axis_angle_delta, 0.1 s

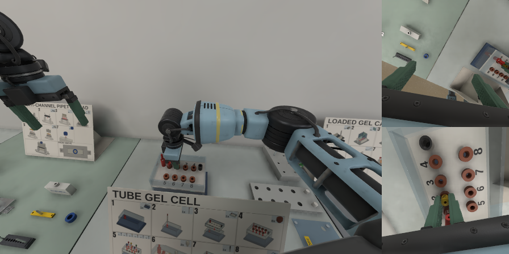R 485 -13 972, 1 -1 -100, -96 28 -1, 14. L 504 298 1201, 0 0 -100, 0 -100 0, 110. Base. Camera 155 -15 1405, 79 -13 -60, -17 -99 0

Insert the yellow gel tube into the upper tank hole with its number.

right position: 0.0 0.0 -0.2; rotation: -0.81 0.55 0.19 0.1; gripper: 3.0
left position: 0.0 0.0 0.0
base: 0.0 0.0 0.0
